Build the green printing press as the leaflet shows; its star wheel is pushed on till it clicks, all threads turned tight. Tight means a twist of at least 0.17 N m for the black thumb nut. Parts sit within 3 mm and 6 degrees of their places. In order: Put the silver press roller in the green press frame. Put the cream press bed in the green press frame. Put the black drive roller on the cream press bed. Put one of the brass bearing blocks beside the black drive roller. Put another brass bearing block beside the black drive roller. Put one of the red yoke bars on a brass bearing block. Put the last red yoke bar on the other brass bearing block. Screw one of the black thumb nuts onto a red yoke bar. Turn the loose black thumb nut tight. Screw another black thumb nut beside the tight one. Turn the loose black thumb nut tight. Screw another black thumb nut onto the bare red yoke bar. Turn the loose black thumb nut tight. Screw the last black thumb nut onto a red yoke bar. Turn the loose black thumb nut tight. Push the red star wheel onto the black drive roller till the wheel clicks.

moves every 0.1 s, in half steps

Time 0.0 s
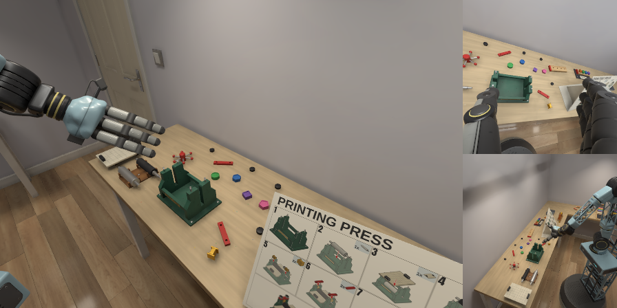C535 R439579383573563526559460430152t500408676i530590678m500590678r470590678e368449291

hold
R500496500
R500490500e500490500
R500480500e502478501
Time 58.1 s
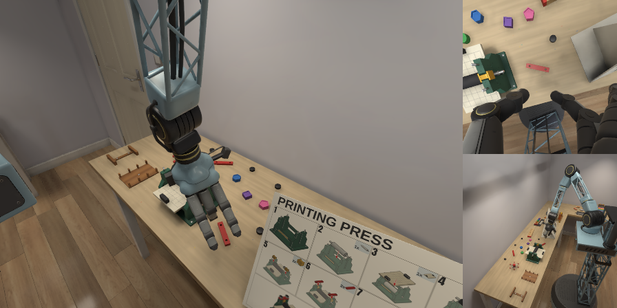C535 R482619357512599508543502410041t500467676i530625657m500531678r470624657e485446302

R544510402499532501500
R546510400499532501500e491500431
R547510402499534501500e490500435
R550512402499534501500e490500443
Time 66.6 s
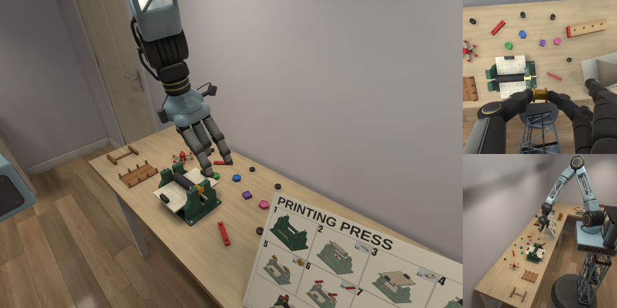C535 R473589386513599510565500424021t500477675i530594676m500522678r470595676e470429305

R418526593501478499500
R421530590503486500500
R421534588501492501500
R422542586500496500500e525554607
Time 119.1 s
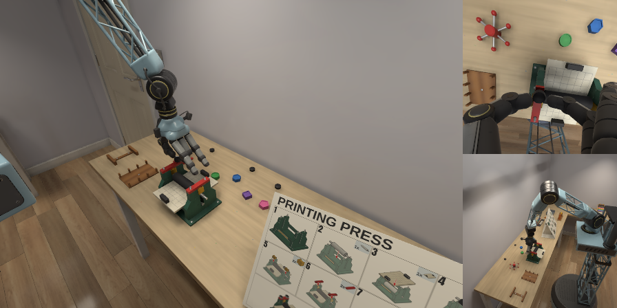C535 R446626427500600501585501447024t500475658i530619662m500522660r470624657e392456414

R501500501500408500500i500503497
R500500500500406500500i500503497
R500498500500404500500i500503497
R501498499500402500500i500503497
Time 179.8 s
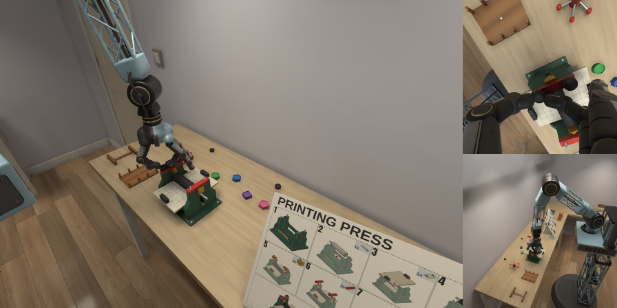C535 R436626416499600500598501522015t500479659i530603673m500517661r470596676e403447407

R500500500499590499500
R500500500499588499500
R500500500500586500500
R500500500500586500500
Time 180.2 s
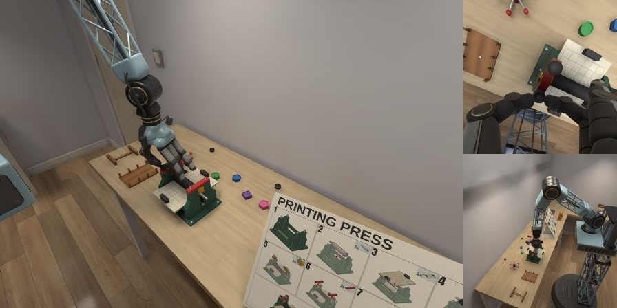C535 R436626416499600500590501457015t500479659i530603673m500517661r470596676e394450410

R500500500499586499500e462514512
R500500500499584499500
R500500500500584500500e469514511
R500500500500584500500
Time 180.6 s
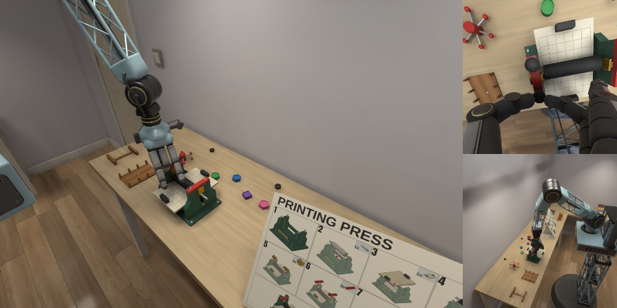C535 R436627416500600500554500416015t500479659i530603673m500518661r470596676e388452413

R500500500499584499500
R500500500499582499500
R500500500500582500500e477512505
R500500500500568500500
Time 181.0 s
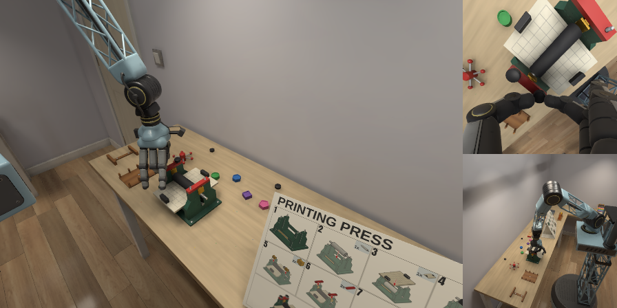C535 R435627416500600500494500400015t500479659i530603673m500518661r470596676e383454414

R500500500500536500500
hold
hold
Rt500513492i500504497m500479487r500499500
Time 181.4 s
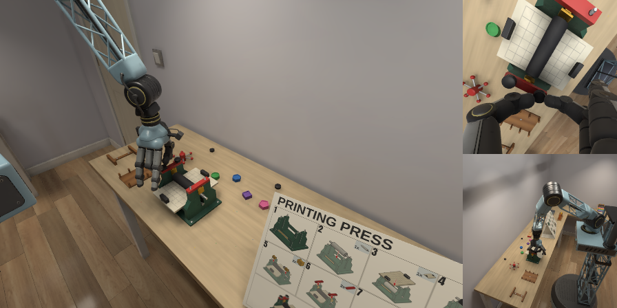C535 R435627416500600500471500404015t500479659i530603673m500518661r470596676e382455414

R500498500t500505498i500502499m500491496
Rt500499500i500501500m500500501r500501500
Rm500501500r500501500
Rt500498500
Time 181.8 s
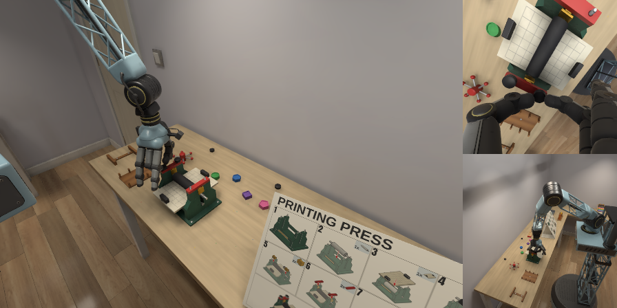C535 R435626416500600500471500404017t500478659i530603673m500518661r470596676e382455414

Rt500498500i500499500m500502499
Rt500497500i500502499m500503500r500503498
Rt500495499i500511493m500506499r500514492
Rt500495499i500514490m500507499r500520488
Ri500509494m500505499r500521486
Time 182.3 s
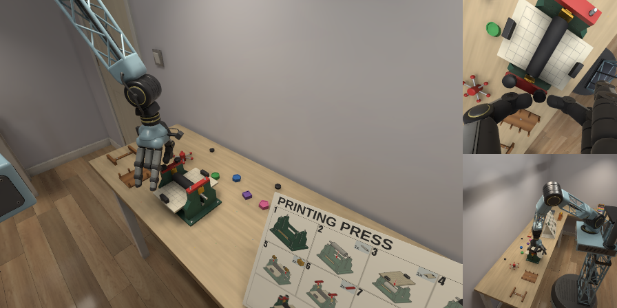C535 R435626416500600500471500404024t500475658i530609670m500522661r470604672e382455414

Ri500505496r500515489
R501488501500498500500i500511490r500510492
R503464503499490499500i500510491
R508454517499472493500t500498500m500502500
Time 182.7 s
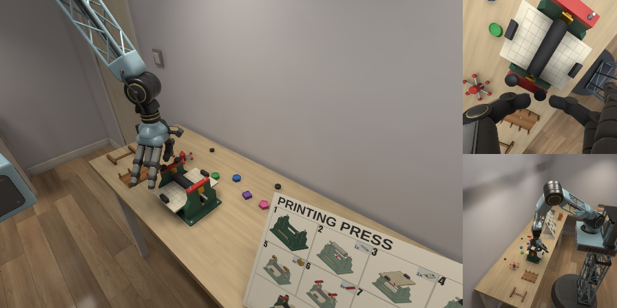C535 R436623416500600500474500403030t500472658i530620660m500526660r470623658e381452412

R519468543499444484500t500498500i500504497
R528492567496420476500r500501499e457510505
R533510577489408469500e450530517
R530520577484404463500e446544522
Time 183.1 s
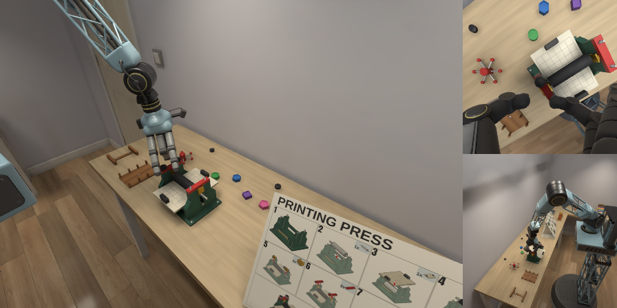C535 R441620428516599501526496404034t500471657i530625657m500528660r470624657e373452412

R528524573479404461500
R528526570475406463500
R528526567470408465500
R529528564464410471500
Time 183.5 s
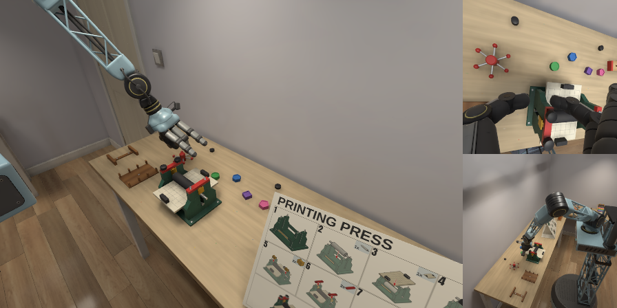C535 R448625443540592503578468446034t500470657i530625657m500528660r470624657e360466418

R527528563458412477500
R530528563458412482500
R530528563456412489500
R533530560455414496500
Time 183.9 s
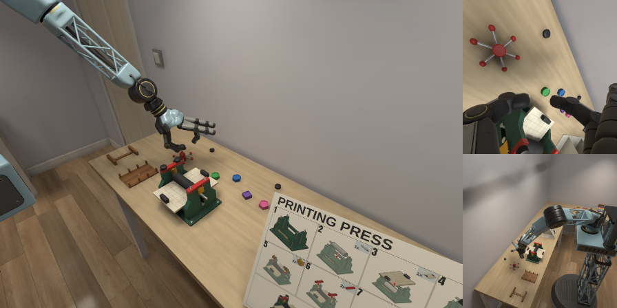C535 R454630457549587504586451515034t500470657i530625657m500528660r470624657e356480422

R531532559453414503500
R530530557456416509500
R529524553463424516500
R527522549469432519500
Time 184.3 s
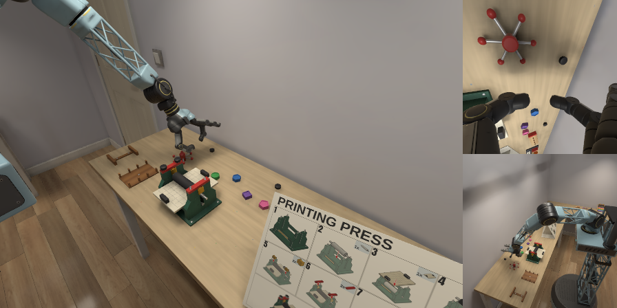C535 R460637469542591503559470575034t500470657i530625657m500528660r470624657e375481426

R526522544476438521500
R523522539480444522500
R522520537483446522500e630502485
R521520536484446524500e623514484
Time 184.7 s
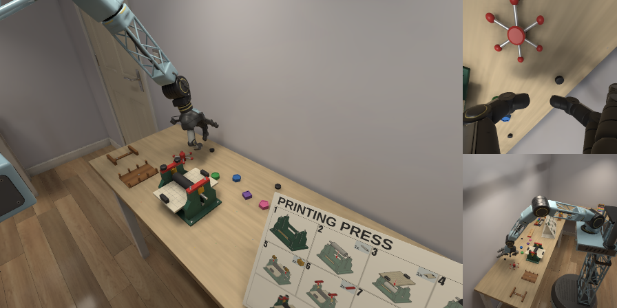C535 R465641478527596502523492597034t500470657i530625657m500528660r470624657e402481425

R522524537488446525500
R523528539491446525500
R525528540492444527500
R522534540492440524500
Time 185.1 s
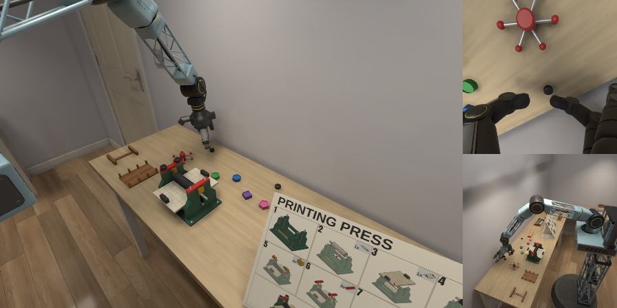C535 R469647487510599500482502598034t500470657i530624657m500528660r470624657e427490421

R522542540495438521500
R515534527500458514500
R507514510501484507500
R499500501
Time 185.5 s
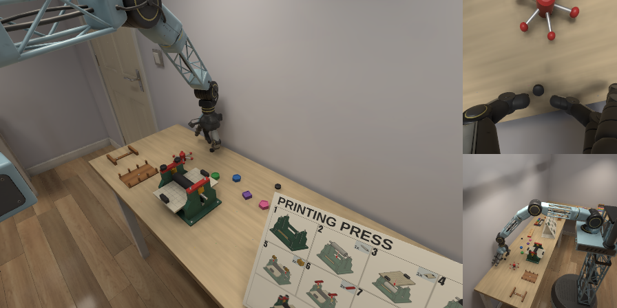C535 R472653493500600499452501588034t500470657i530624657m500528660r470624657e440502417

hold
hold
hold
R497508497
